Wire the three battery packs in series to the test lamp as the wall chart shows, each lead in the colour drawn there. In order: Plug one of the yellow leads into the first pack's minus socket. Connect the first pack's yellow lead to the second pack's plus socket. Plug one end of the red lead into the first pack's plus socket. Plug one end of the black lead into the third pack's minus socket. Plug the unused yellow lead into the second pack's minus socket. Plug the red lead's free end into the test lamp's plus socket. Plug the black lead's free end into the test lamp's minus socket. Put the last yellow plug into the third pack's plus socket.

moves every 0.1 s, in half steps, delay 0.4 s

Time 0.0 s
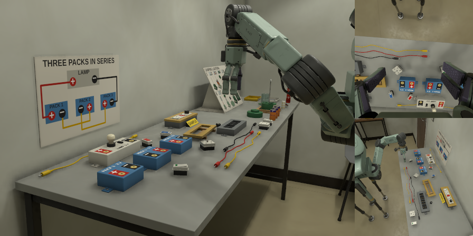C512 R549538526500600500462500407120e580520453

hold
B501501500
B503505499
B505510499
B508516498
B510520497
B513525496
B515529496
B517533496
B518535496
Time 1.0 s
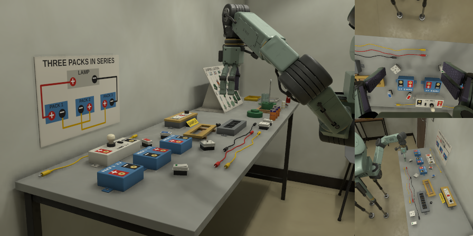C512 R546538524500600500462500408120e577520451

B519538495
B520540494
B522542494
B523543495
B522543495
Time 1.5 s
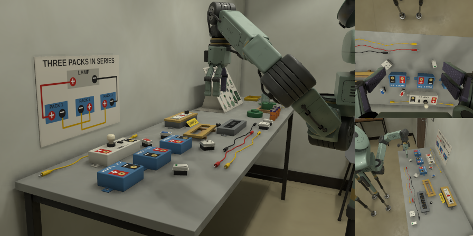C512 R533538514500600500461500408120e563520441

B522543494
B522542494
B522541494
B520538495
B518536495
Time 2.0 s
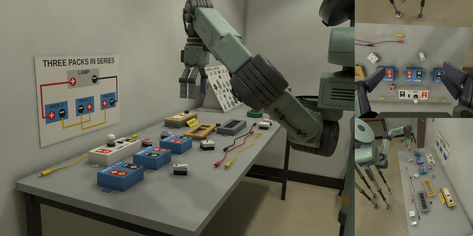C512 R514538501500600500459500409120e542520427

B517533496
B515530496
B513526496
B511521497
B509516498
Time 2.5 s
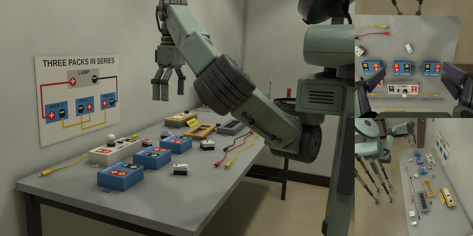C512 R496538489500600500457500410120e523520415

B506511499
B503506499
hold
hold
hold
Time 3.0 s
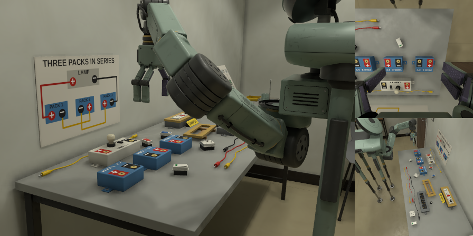C512 R485538482500600500456500410120e511520407

hold
R493488500501496502460
R480482500502490503460
R450506500503472508460e506492501
R422540499504456509460e504502495
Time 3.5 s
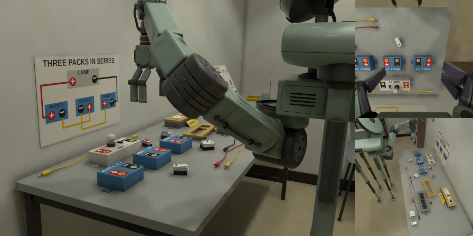C512 R484538482500600500456500410120e509520406

R404560495506448511460e496510495
R399562495504448509460e488512501
R398558494502448506460
R399552495502448503460
R396548495504446502460
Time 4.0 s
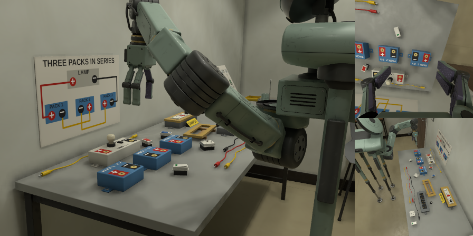C512 R474540482496600502473501404099e510519407

R398544494503446500464
R396544495503446500500
R398544497504446502500
R402542499504448502500
R400542497504446502500
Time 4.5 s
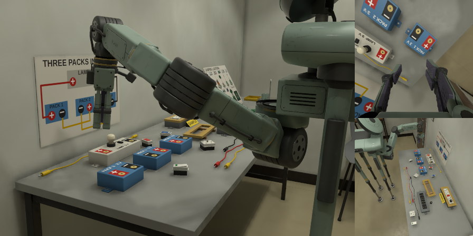C512 R446555480492600501522503402053e504522411

R404540499502448503500
R411536501502448503500
R425536504501454502500
R440540507501462502500
R467536510500476503500
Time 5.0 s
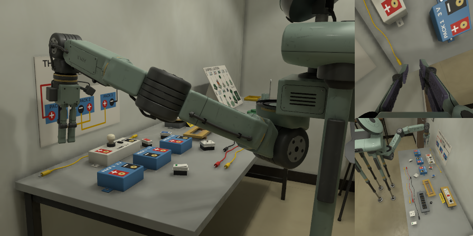C512 R419566479492600500566505425026e493527425

R487528510500488503500
R496514508
hold
hold
hold
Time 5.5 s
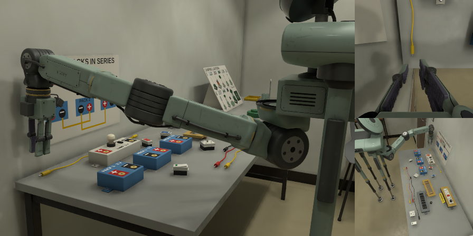C512 R402576480493600498589506454026e485534440

R502504506
R505510514
R510520527
R515530536
R515540536
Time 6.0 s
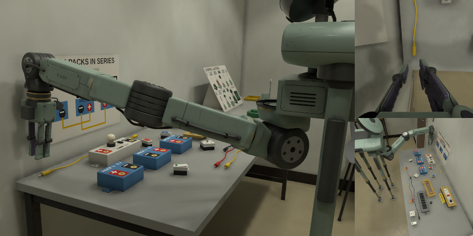C512 R402578481492600498589507455026e485535440

R510544527
R506542515
R503536508
R501524502
R500514500
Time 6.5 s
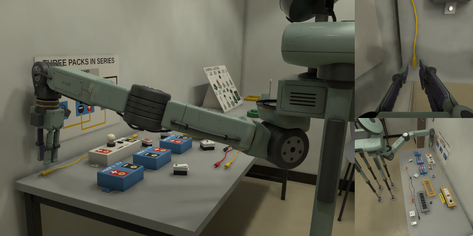C512 R405585489492600498589507455026e484537440

hold
R500502500
hold
hold
R500502500
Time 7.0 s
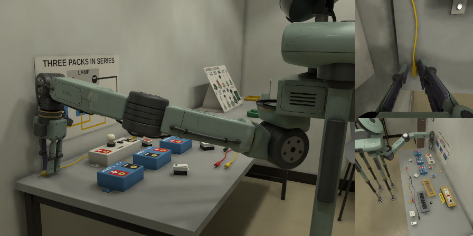C512 R405592491492600498589507455026e483540439

R500506500
R500510500
R500512500
R500512500
R500500500
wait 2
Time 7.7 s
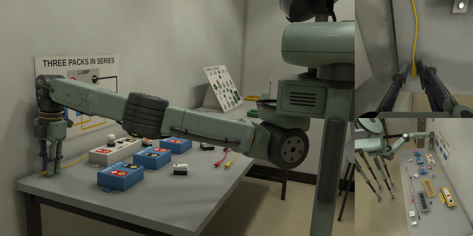C512 R405594491492600498589507455026e483541439

hold
hold
hold
R500502500501500502474
hold
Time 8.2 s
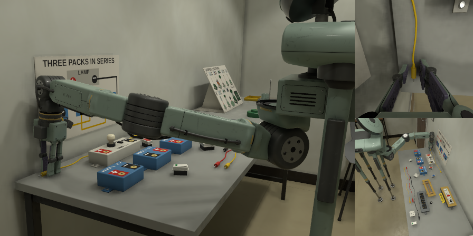C512 R405594491492600498589507455026e483541439

hold
hold
hold
hold
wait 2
R503484500
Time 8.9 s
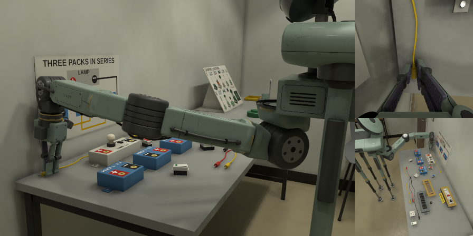C512 R405594491491600499589508455012e483541438

R506462498503502498500
R520430490512508493500
R537408480522514486500
R554404475532518479500
R565414474536522475500
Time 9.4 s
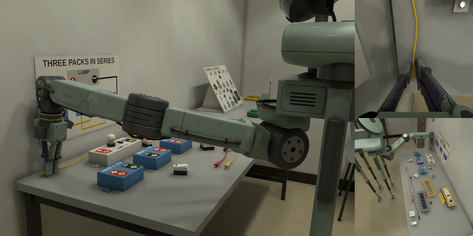C512 R406593491491600499589508455011e484541438

R571424472538522471500
R575432474539520468500
R580444477541516464500
R584456482540512463500e517524452
R583474488538508464500e525524444
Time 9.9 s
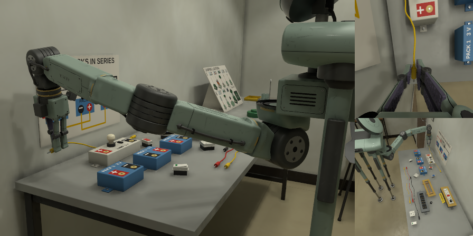C512 R416571486505598521584507446011e488536428

R583488491538502464500
R578504491538496464500
R577514492541490464500
R575520494542488466500
R569522496540486467500
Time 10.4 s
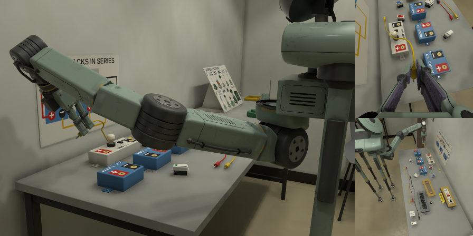C512 R438558480536579550578504437011e493540415

R568526497542484469500e568606437
R562528496540484473500e574620452
R552540496535486476500e570622470
R539548498527490482500e559604486
R521544502516496491500e536562495
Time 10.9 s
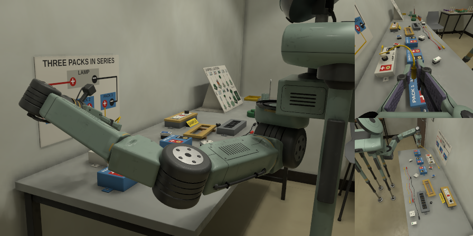C512 R458561478549542576584501446011e505563395

R508532501
R503516500502500499500
hold
hold
hold
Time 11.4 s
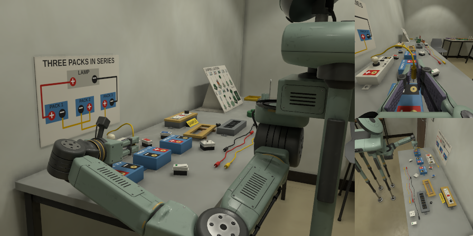C512 R469571478544511589590499455011e521589387

R498502501
R500508503
R500512503
R500512503
R498510501
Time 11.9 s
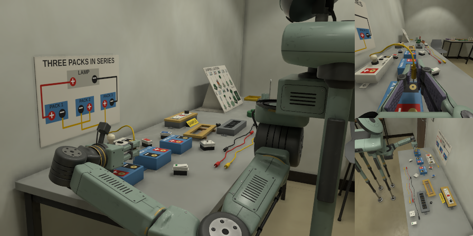C512 R470573478544510589590499455011e522591387

R498510501
R500512500
R501512502
R500510500
R500512500
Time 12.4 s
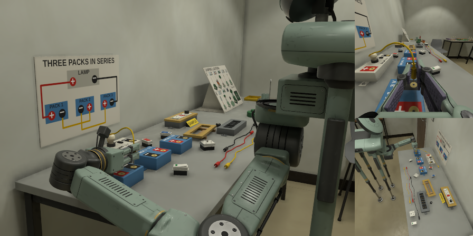C512 R470576478544510589590499456011e522592388

R499512498
R499512498
R498514497
R498514497
R498516497
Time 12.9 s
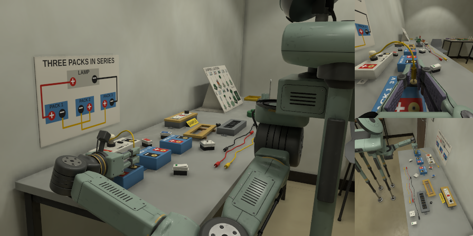C512 R470579478545510589589499455011e523594388

R499518498
R497520500
R497520500
R497524500
R497528500
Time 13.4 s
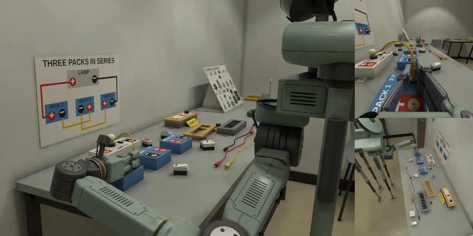C512 R470581478545509589589499455011e523596389

R497528500
R497502500497500500500
R497502500496500501500
hold
hold
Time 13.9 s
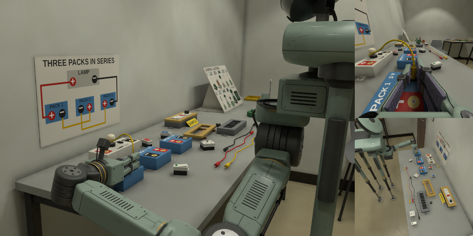C512 R470583478544507589590499456011e524597389

hold
hold
R499504498494500502500
R499506498
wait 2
R499500498
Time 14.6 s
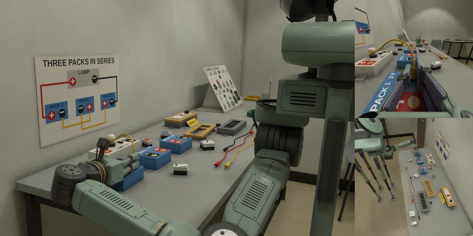C512 R470583478545508589589499455011e524597389

R499496498498500501513
R499494498
R499496498
hold
R499500498
R495496486
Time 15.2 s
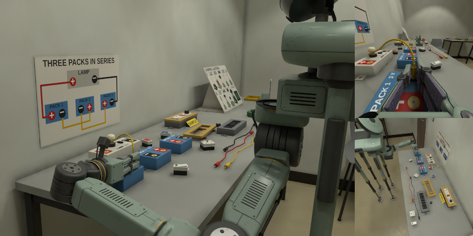C512 R470582478545510589589498455013e523596389

R488486474498498501500
R483454470486492505500
R484426475476486511500e500410467
R487426482464480515500e510392463
R487448490458476514500e516394468
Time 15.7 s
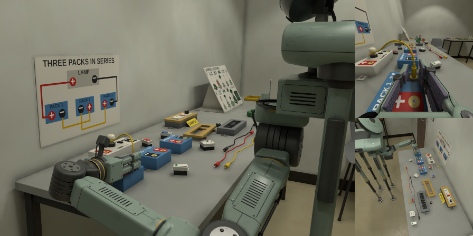C512 R469582477545510589589499455024e523596389

R486466495455474514500
R484474499456472511500
R484478505454472509500
R481480512455472506500
R480484523455472504500
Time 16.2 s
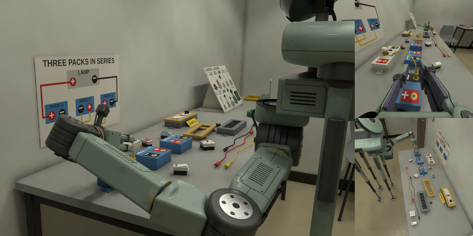C512 R465567471530536588595498469024e524574382

R475486534456470501500
R468488554456468498500e466388555
R462492573459466496500e437418572
R459496593465464494500e411460584
R459500603471462494500e395496593
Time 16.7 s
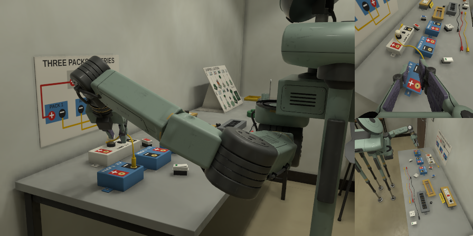C512 R460561474505572569600497495025e527545381

R467502602478462494500e403510595
R471506602485462494500e415512596
R476508598488460494500e429510596
R481510592491456494500e442504593
R488510584492454493500e453506590
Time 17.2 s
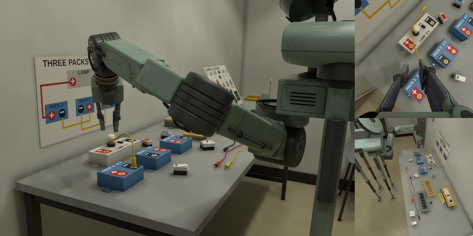C512 R451559494492592539596497528025e509528401

R493510578492450493500e463496590
R497510570494450492500e478484581
R502508566494448492500e486480578
R506510561496446491500e482500576
R504510559496446491500e484508575
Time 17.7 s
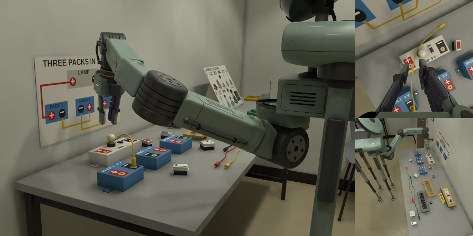C512 R445560519486596524578496562025e491529427

R506512555497446490500e490502573
R507512552498448491500e496496565
R508510551500448493500
R507510550500446493500
R508512551501446492500
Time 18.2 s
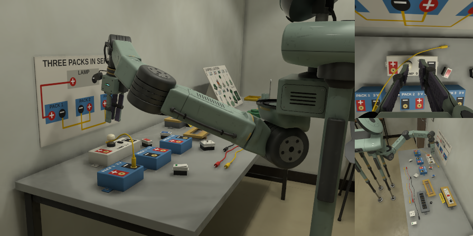C512 R445563537486598511539495592025e486527449

R508514551502446493500
R506514551502446493500
R506514551504446492500
R506516551505446494500
R504516552504448495500
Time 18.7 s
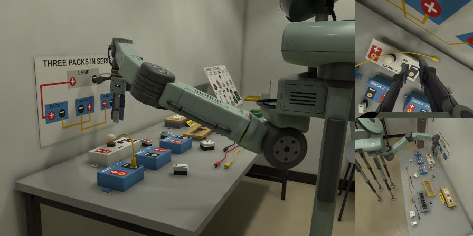C512 R447566551491599504491495599024e486527467

R503518550505448496500
R501520552506446495500
R500522550508446497500
R500524550506448498500
R498528541504454499500
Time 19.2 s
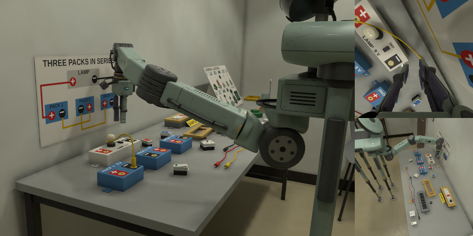C512 R449570564496600503443495582024e488529482

R497528530504464499500
R496526515504476499500
R498522507503486500500
R498512501
R500504500500498500500
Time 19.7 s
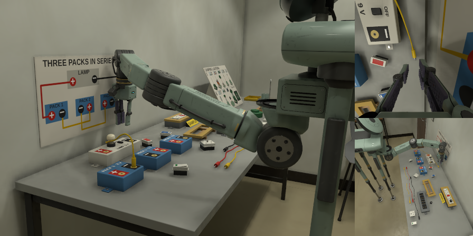C512 R449576578497600507411494546025e490532494

hold
hold
R496504491
R493512480
R486528465500496500500
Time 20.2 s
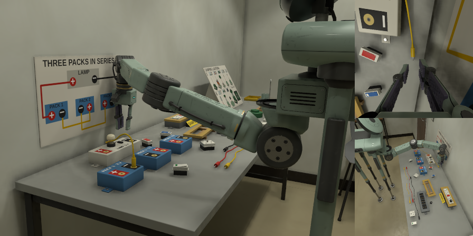C512 R449581580496600508406493534024e490535495

R485542456500492500500
R487548462
R493544480
R498532494
R499518498
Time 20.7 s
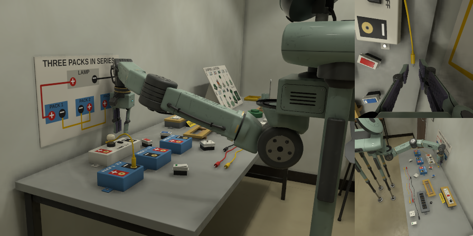C512 R447585574495600508406493532025e488535490

R499508498
R500504500
R500502500500500500475
hold
hold
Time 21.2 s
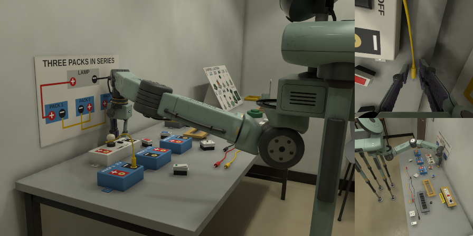C512 R445594571496600508405493531024e485539484

hold
hold
hold
hold
hold
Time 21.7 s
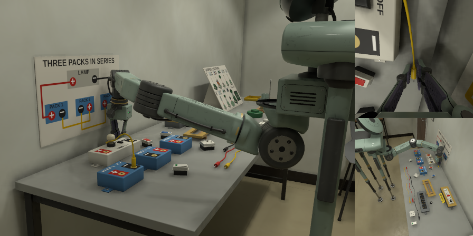C512 R445594571496600508405493531012e485539483

hold
hold
R502482499500502500500
R505460496500504500500
R512426489498514501500
R521398482497524500500
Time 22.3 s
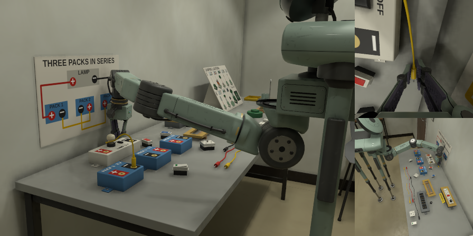C512 R445594571496600508405493531012e485539483

R530380477496534501500
R531380474494540502500
R530388477492546503500
R528390481492548503500
R522414489491542504500
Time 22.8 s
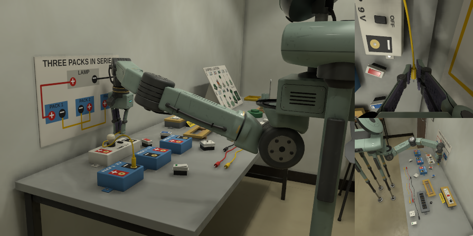C512 R448580568496600507409493540012e486532482

R510438497490536507500
R502464503492524506500
R501482504495514504500
R500494503497506502500
hold
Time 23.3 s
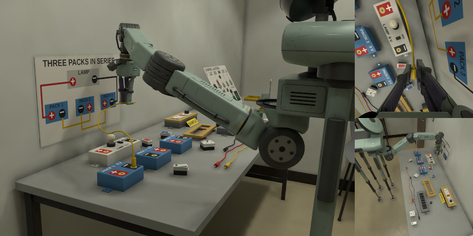C512 R455550563495600503432494573012e493519483

hold
hold
hold
hold
B495502500
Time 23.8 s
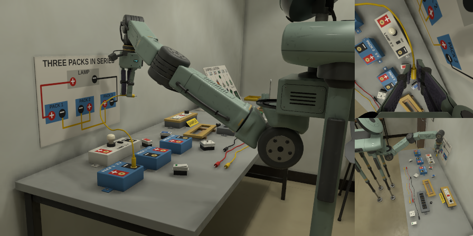C512 R456545564491600500442495581012e496517487

B486507500
B475512500
R500496497501500502500 B465516500
B456520500
B449524500
B444526500
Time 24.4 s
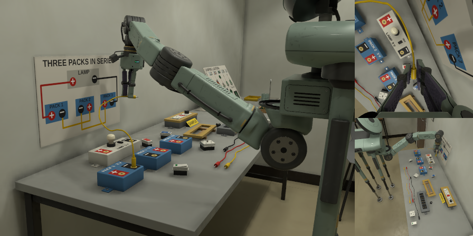C512 R458546561492600499442496581012e497517485

B442527500
B439529500
B439529500
B441528501
B446525501
